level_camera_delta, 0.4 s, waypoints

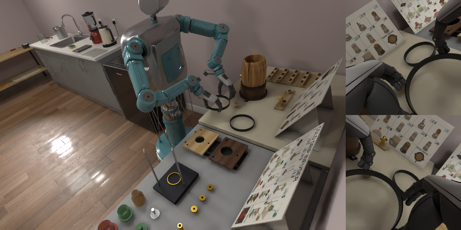R 92 742 988, 11 98 16, 81 1 -59, 60, tips 10 11 124, 19 86 125, 4 85 125. L 183 742 1092, -14 98 -14, -70 0 72, 62, tips 13 -9 124, 22 -86 125, 4 -85 125. Base. Camera 1575, -13 60 79, 98 21 0

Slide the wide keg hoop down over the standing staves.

R504498506501500499494t515505500i504498499m500500500 L494497494499500501486t517489498i498509501m500500500 B500500500
